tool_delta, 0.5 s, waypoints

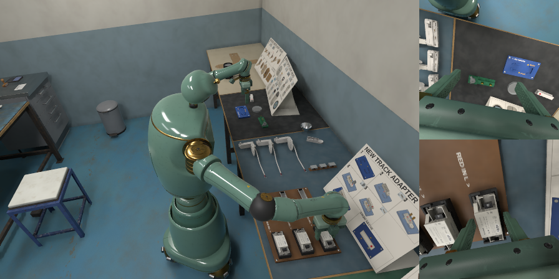R 377 1017 595, 1 100 0, 99 -1 11, 56. L 144 841 1474, 0 100 -1, -11 1 99, 110. Base. Camera 1055, -6 62 78, 100 10 0

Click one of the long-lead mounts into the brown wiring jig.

R538500432499506500484 L500500500
